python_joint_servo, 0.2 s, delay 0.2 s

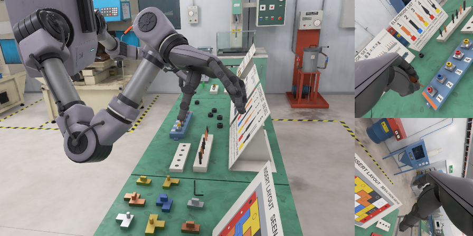R joints 25 32 122 -7 -104 -2, 483 -506 468, 2 -58 -82, 96 -23 19, 96, tips 15 -12 123, 26 105 124, 5 106 125, -16 106 122, -40 102 103. L joints 0 61 74 92 -57 -55, 424 611 163, 0 0 -100, -87 50 0, 5, tips 15 -35 124, 21 -57 126, 5 -53 124, -12 -43 56, -28 -40 51. Torso joints 638. Base. Camera 444 -1020 666, -5 93 -38, 100 3 -6
right.servo_j([0.439, 0.558, 2.129, -0.117, -1.812, -0.027])
right.gripper.move(0.096)
right.move_thumb(0.015, -0.012, 0.123)
right.move_index(0.026, 0.105, 0.124)
right.move_middle(0.005, 0.106, 0.125)
right.move_ring(-0.016, 0.106, 0.122)
right.move_little(-0.040, 0.102, 0.103)
left.servo_j([-0.008, 1.071, 1.295, 1.609, -1.000, -0.952])
left.gripper.move(0.005)
left.move_thumb(0.015, -0.035, 0.124)
left.move_index(0.021, -0.057, 0.126)
left.move_middle(0.005, -0.053, 0.124)
left.move_ring(-0.012, -0.043, 0.056)
left.move_little(-0.028, -0.040, 0.051)
torso.move(0.638)
base.move(0.000, 0.000, 0.000)

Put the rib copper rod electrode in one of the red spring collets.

left.servo_j([-0.002, 1.060, 1.288, 1.596, -1.001, -0.956])
left.gripper.move(0.000)
left.move_thumb(0.016, -0.049, 0.119)
left.move_index(0.020, -0.045, 0.121)
left.move_middle(0.005, -0.051, 0.124)
